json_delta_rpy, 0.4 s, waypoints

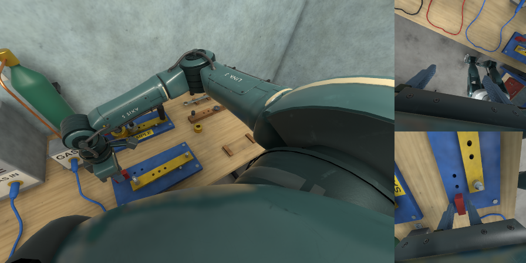R 410 1 55, 0 0 -100, -99 17 0, 29. L 259 327 326, 0 0 -100, 0 -100 0, 110. Base. Head -41 50. Camera 88 -50 514, 49 -42 -77, -66 -76 0

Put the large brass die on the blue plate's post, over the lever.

{"right": {"position": {"x": -11.3, "y": -56.2, "z": 45.4}, "rotation": {"roll": 0.0, "pitch": 0.3, "yaw": 0.0}, "grip": 0.63}, "left": {"position": {"x": -0.2, "y": 0.0, "z": 0.1}}, "base": {"forward": -0.2, "left": 0.0, "turn_left": 0.0}}
